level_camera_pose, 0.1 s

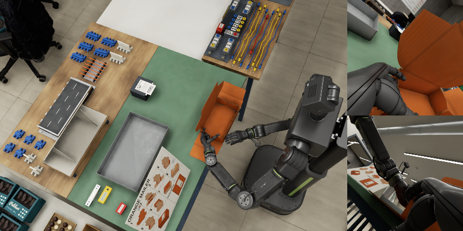R 188 1844 654, -85 44 -29, -40 -90 -18, 70, tips 13 -2 105, 18 80 105, 3 81 105, -11 81 102, -23 80 90. L 75 1774 702, 51 15 85, 86 -21 -47, 57, tips 13 11 103, 16 -81 106, 5 -37 63, -8 -34 56, -18 -32 51. Base. Camera 1853, -7 91 42, 100 8 0
R547961414415544471460410482070t500500500i500500500m500500500r500500500l500500500 L519944425551515585586479453057t500500500i500500500m500500500r500500500l500500500 B500500500

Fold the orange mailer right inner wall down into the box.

Ri500499500l498504498 L519945426551515585585477453058t500500501i490497498m500500501l500500501
